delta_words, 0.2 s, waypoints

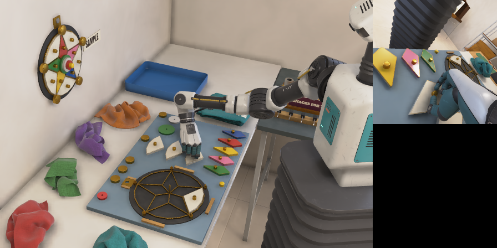R 88 1111 1443, 1 100 0, 28 0 -96, 7, tips 18 31 107, 18 61 108, 6 44 74, -10 41 66, -21 39 60. Base. Camera 1938, 3 55 83, 100 -5 0

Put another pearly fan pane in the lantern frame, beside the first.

R left 1 down 3 away 1 tipaway 0 close 4t500502500i501494500m500500500r500500500l501500499 B500500500
